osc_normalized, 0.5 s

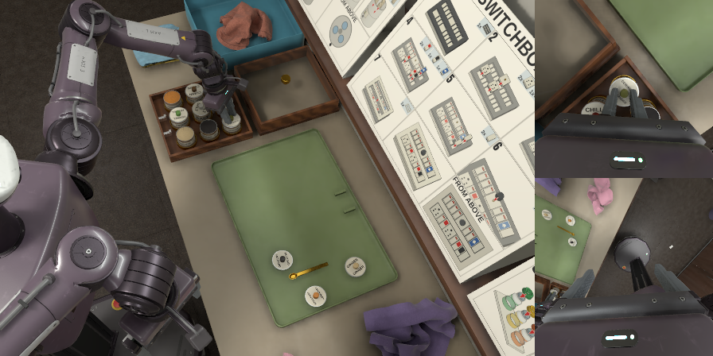R 334 -80 491, 0 0 -100, -48 -88 0, 110. L 297 629 70, 25 -8 -96, -29 -96 0, 21. Base. Camera 503 -262 1327, -5 48 -87, 99 12 1

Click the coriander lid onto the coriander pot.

[0.001, 0.002, 0.000, 0.000, 0.000, 0.000, -1.00, 0.025, -0.037, 0.170, -0.004, 0.014, 0.000, 0.45, 0.000, 0.000, 0.000]
